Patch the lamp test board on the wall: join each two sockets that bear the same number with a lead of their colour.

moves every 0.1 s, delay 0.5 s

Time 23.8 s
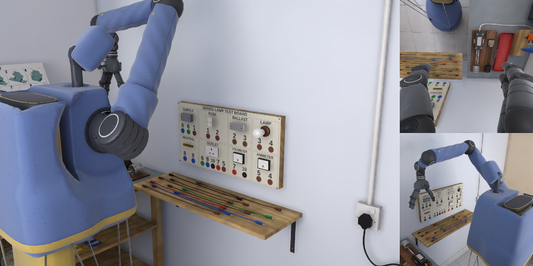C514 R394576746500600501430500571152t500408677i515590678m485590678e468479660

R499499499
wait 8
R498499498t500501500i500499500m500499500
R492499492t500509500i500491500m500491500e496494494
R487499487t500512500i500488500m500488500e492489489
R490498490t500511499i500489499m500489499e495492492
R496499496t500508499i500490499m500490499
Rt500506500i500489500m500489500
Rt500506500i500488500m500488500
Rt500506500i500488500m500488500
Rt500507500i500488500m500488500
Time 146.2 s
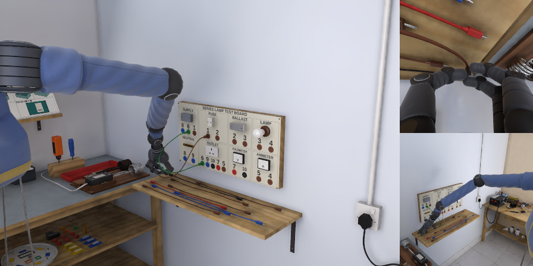C514 R446681769503584554410479538000t500489658i515515661m485504657e465549631

R475461469505506510500t500511493i500486492m500495497e528488470
R478461468506506511500t500512492i500484491m500494496e529489466
R484459468507506511500t500514491i500483490m500493496e530492461
R494456469507506511500t500515490i500481489m500492495e529494457
R509457471506506511500m500493495e530494452
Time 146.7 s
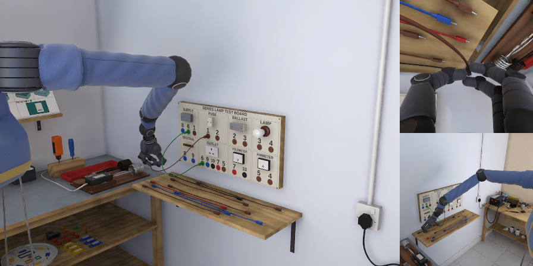C514 R436665758503583556411477539000t500490658i515515661m485502657e474538625

R524459477506506511500t500516490i500480488m500492495e529496449
R534463482506506511500e525497450
R540464486507506511500i500479488e522498450
R540466487507506510500e520500451
R540467486507506510500e517501452
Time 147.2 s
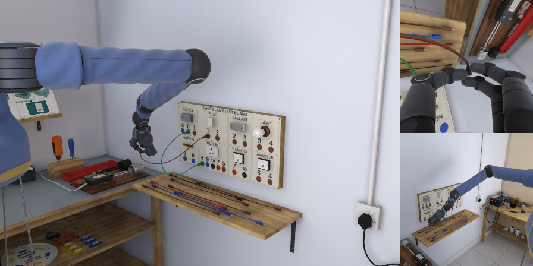C514 R429642741495575566423455545000t500490658i515516661m485501657e491531605

R540466486507507511500t500515490e515499453
R541467486507507511500t500512493i500482489m500495497
R542477488507506510500t500509495i500484491m500497498
R544494490507506510500t500508495
R539514496507506510500t500510494i500483490m500496497e503517481
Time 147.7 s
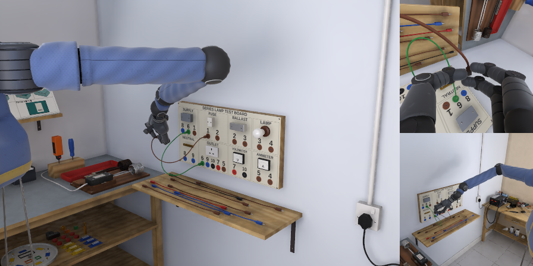C514 R450623732489565575440436547000t500491658i515516662m485500657e505528577

R529535502507507510500t500512492i500482489m500494496e499524498
R519545509507507510500t500514491i500481488m500493495e496532509
R514545514507507510500t500516490i500479487m500492494e494534516
R511533519506505508500t500516489i500478486m500491494
R508516522
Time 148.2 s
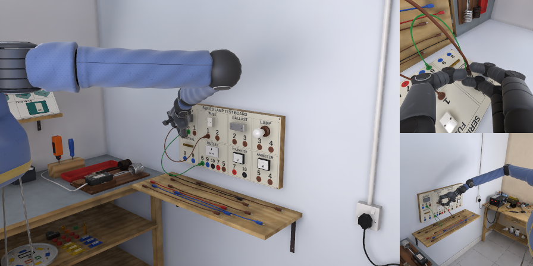C514 R474612727487553584460420544000t500490659i515515662m485501658e511530554

R505503517501501500500t500518487i500480489
R500499508
Rt500516489i500481490m500492495
Rt500513491i500483491m500495496
Rt500510494i500486493m500497498
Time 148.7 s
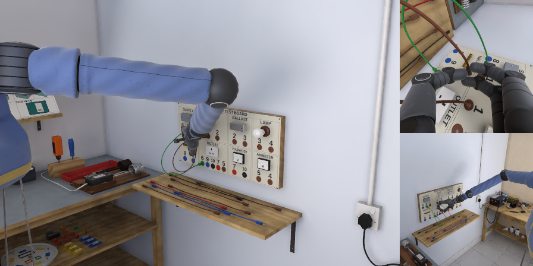C514 R485633734487541590480410539000t500490659i515516662m485500657e509544559

Rt500508495i500487494m500498499
hold
R497491508500499497500
R493479523501496492500
R494477527501495491500t500510494i500487493m500497498e494490525
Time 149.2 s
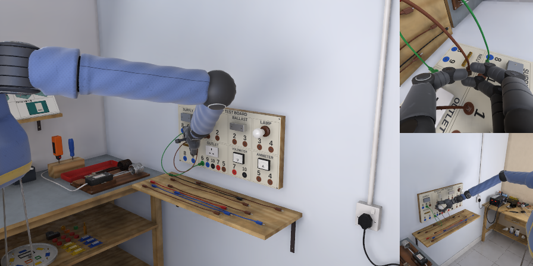C514 R486633738488541590479410538000t500491659i515516662m485500657e508546562

R501487519500497495500t500509494
R505495509
R506498504
R504498502
R502498502
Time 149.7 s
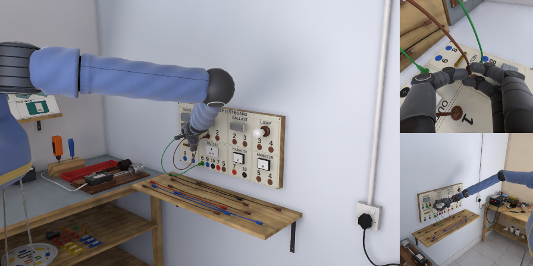C514 R484628745487541590471411536000t500491659i515516663m485501658e507545566

R502497503t500511493i500486493m500496498
Rt500512492i500484492m500494497
Rt500514490i500483491m500493496
Rt500516489i500482490m500492495
Rt500518487i500480489m500491494
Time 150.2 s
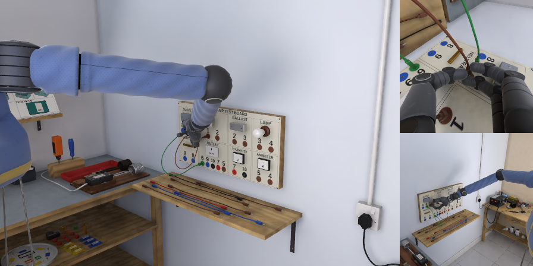C514 R486627749487541590469412536000t500491659i515516663m485501658e506543571

Ri500479488m500490493
hold
R499502494500501502500
R498508483500503504500
R495513474499504506500
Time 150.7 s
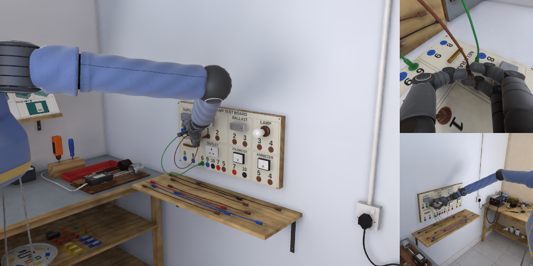C514 R487627749487541590469412536000t500491659i515516662m485500658e505543572

R494513472500504506500t500515489i500482490m500493495
R495508480500502504500t500512492i500485492m500496497e502506490
R498503491500501502500t500509494i500487494m500498499e500502499
Rt500510493i500486493m500497498
R498499500t500509494i500487494m500498498
